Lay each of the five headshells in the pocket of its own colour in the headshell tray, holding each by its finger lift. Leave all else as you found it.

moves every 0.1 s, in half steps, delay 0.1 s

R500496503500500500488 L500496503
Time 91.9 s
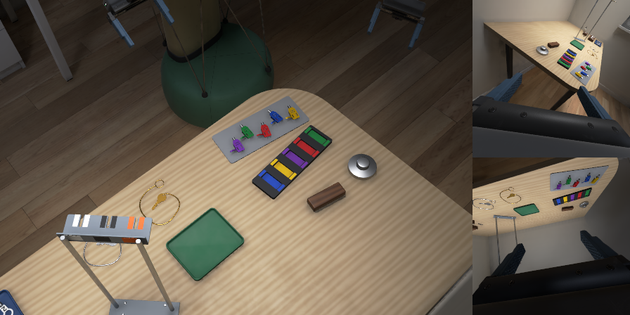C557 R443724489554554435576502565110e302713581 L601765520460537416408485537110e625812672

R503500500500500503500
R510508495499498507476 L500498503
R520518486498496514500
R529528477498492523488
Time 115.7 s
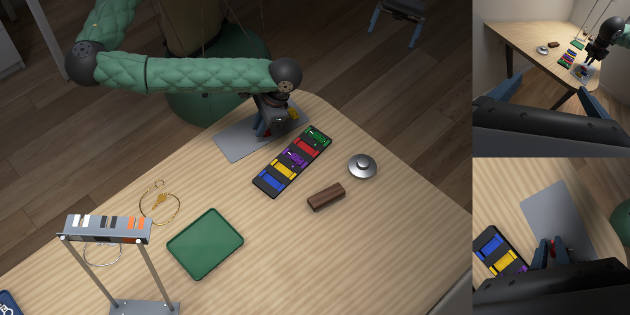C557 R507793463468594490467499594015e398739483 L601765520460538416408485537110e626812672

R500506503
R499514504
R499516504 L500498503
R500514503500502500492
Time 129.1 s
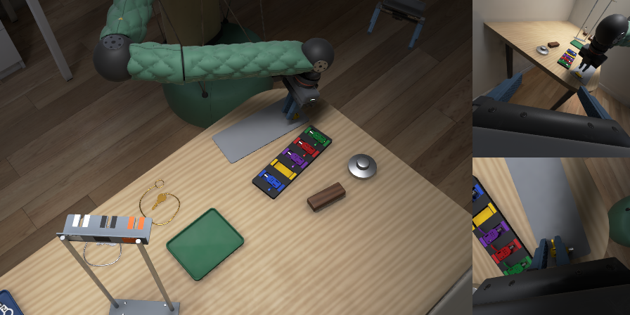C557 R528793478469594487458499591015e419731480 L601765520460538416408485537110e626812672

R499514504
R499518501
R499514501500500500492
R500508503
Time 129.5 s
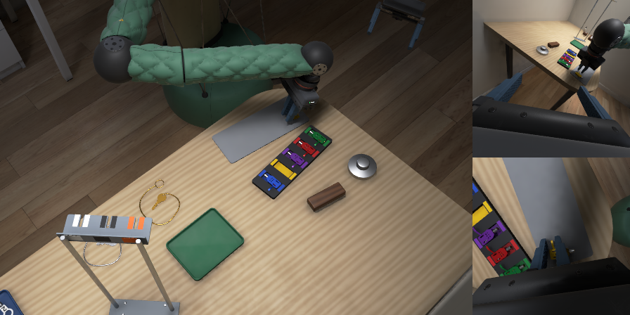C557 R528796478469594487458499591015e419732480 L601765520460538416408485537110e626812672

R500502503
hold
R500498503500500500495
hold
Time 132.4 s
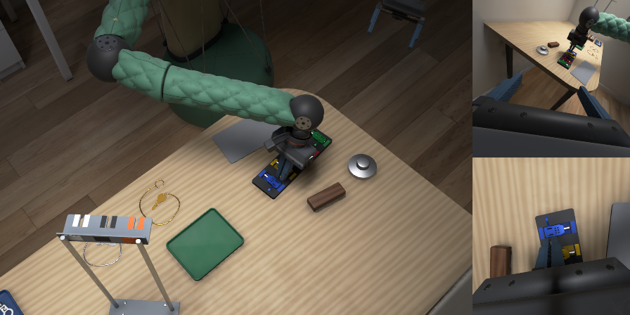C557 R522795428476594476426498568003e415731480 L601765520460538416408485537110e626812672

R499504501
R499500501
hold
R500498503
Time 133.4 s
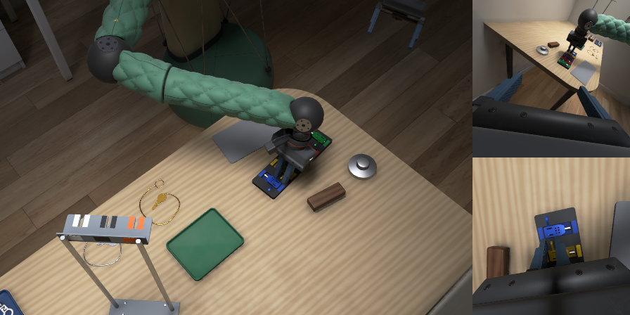C557 R522797428476594476426498568015e415732480 L601765520460538416408485537110e626812672

R500488503
R500474503
R498456511500500497500
R496436529497500492500
R493428553495500488500
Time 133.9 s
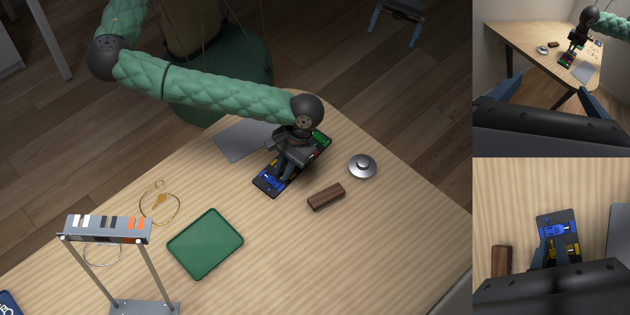C557 R522793428476594476426499568015e414731480 L601765520460538416408485537110e626812672

R490434577495500485500
R486448590496500483500e454490510
R487458598498500482500
R487462604496500480500
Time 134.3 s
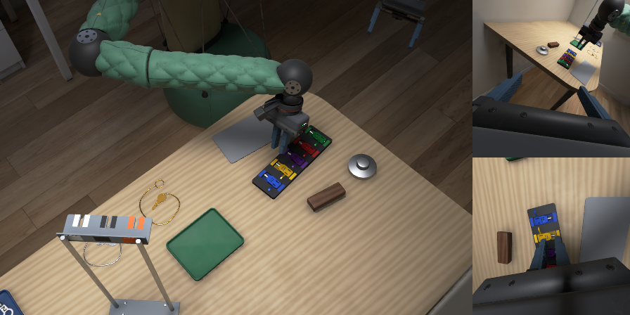C557 R520780443487595472427509567015e403727482 L601765520460538416408485537110e626812672

R486464603496498480500
R486464603498498482500
R487464604498500482500
R489468593499500483500
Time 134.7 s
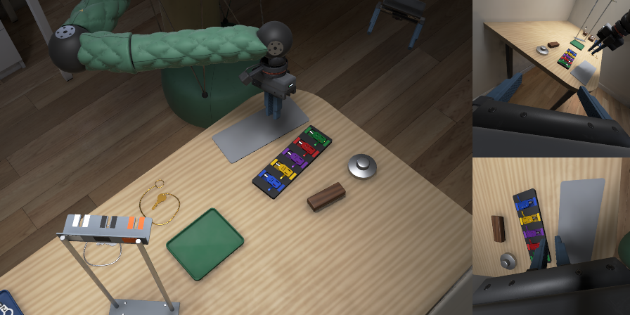C557 R517772464501595469428522566015e390728486 L601765520460538416408485537110e626812672

R490474577501500487500e481498507
R492480563500500492500e493492505
R495484541
R497490524501500499500
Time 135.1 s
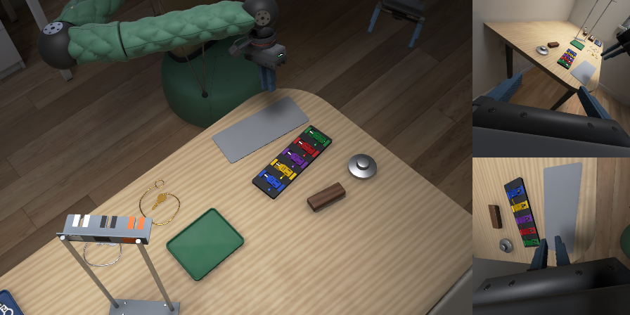C557 R515767481510594467431530566015e384727488 L601765520460538416408485537110e626812672

hold
hold
R500496503
hold
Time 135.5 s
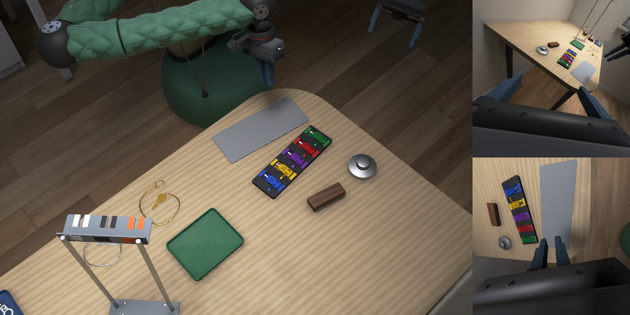C557 R514766484511594468431531566015e384726488 L601765520460538416408485537110e626812671

hold
hold
hold
hold
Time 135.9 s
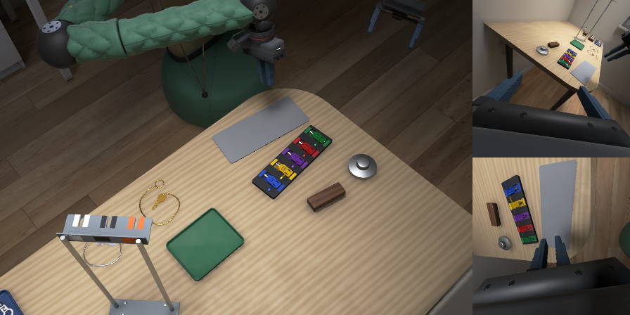C557 R514766484511594468431530566015e384726488 L601765520460538416408485537110e626812671

hold
hold
hold
hold
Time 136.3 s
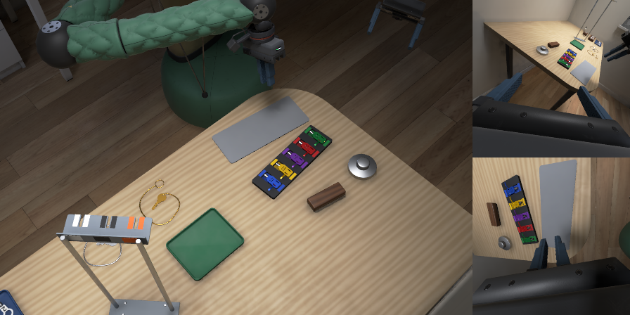C557 R514766484511594468431530566015e384726488 L601765520460538416408485537110e626812671

done
